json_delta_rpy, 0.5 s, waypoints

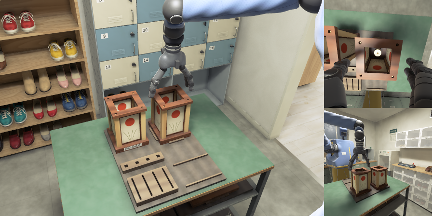R 835 -215 244, 0 0 -100, -19 -98 0, 152, tips 0 -88 177, 15 87 178, -15 87 179. Base. Camera 67 369 880, 65 -46 -61, -56 -83 2

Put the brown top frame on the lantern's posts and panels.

{"arm": {"position": {"x": -1.8, "y": 0.9, "z": 87.9}, "rotation": {"roll": 0.6, "pitch": 0.4, "yaw": 0.0}, "thumb": {"thumb_x": 0.0, "thumb_y": -4.0, "thumb_z": 0.0}, "index": {"index_x": 0.0, "index_y": 3.6, "index_z": -0.1}, "middle": {"middle_x": 0.0, "middle_y": 3.6, "middle_z": 0.1}}, "base": {"forward": 0.0, "left": -0.5, "turn_left": 0.0}}
